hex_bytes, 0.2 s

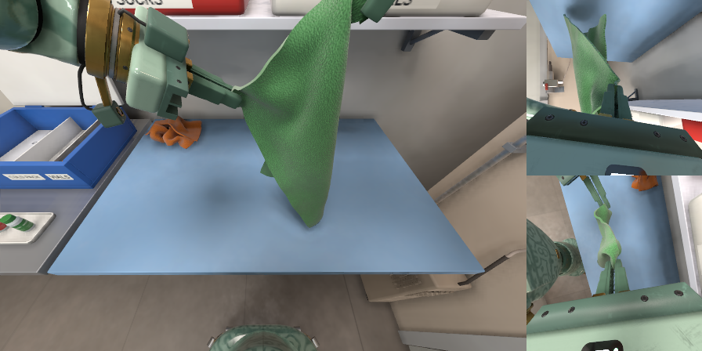R 109 20 237, -37 91 19, 3 -19 98, 4. L -48 126 260, 75 56 36, -24 -28 93, 3. Base. Head 0 50. Camera 1228, 0 77 64, 100 0 0

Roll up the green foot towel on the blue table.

7EC79483E7BE82C707F767B17C96998A1916967FFF800800800800800
